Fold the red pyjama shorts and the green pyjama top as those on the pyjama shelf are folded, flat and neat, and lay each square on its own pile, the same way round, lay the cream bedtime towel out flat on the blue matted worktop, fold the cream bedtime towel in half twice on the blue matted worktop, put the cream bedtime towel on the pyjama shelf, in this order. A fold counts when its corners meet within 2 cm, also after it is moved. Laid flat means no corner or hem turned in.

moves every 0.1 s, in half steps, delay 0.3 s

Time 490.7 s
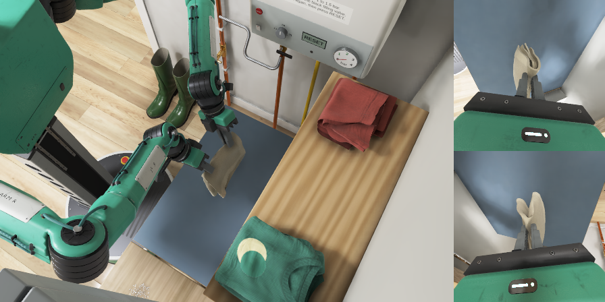C566 R474773356549587492426547549009e422681282 L488773375526586457573453450009e463708490

R504418493496500495500e493442493 L506418494
R506420494496500495500e490448489 L506420494498500496500
R507420493498500496500e490452494 L507420493498500496500
R510422492498500496500e488450492 L510424492496498495500
R510424492498500496500 L510426492498498496500
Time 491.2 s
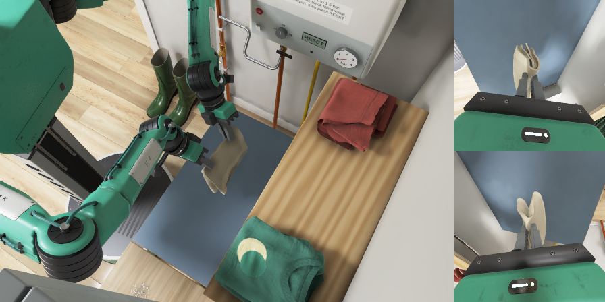C566 R475758355552585490428550548009e421670281 L490758374528585455572451451009e465702491

R510426492496500495500 L510424492499500494500
R511428490496500495500 L511426490497500493500
R511428490496502495500 L511428490496500495500
R512428489496502495500e487458499 L514430490496500495500
R515430488497500493500e485460498 L514430490496500495500
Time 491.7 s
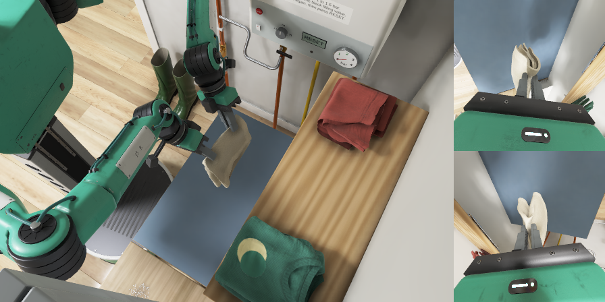C566 R478740353555583488429553547009e418660280 L492740373531583454570447452009e466696491

R515432488497500493500e484464495 L515432488496500495500
R515432488496500495500e485466498 L516432486497500493500
R516432486496500495500 L516434486
R516436486496500495500 L516436486498500496500e510472485
R519436486497500493500 L519434486496500495500
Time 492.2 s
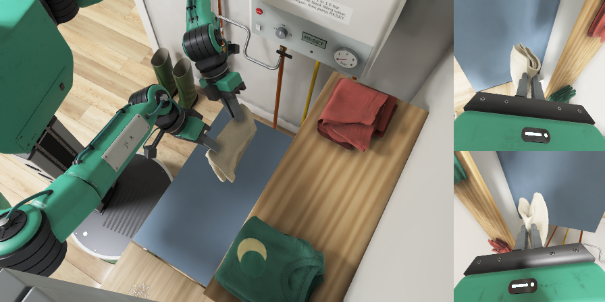C566 R483720350558580486432558546009e413647278 L497720370535580451567442454009e468688489

R517440487497500493500 L517440487497500493500
R509462489 L510462492
R500486496 L500486496
L498496499498500499500
hold
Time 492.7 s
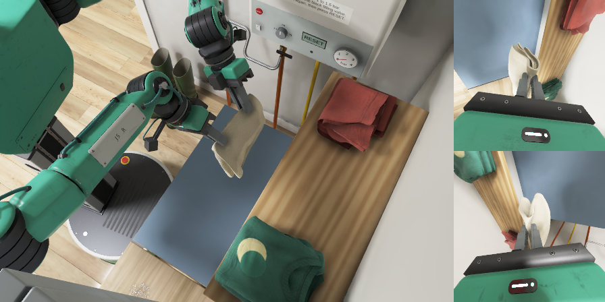C566 R487706348561577484434561544008e410642278 L502706367538577449565439455009e469682486

hold
hold
R495498497
hold
R503488492498500499500 L503490495
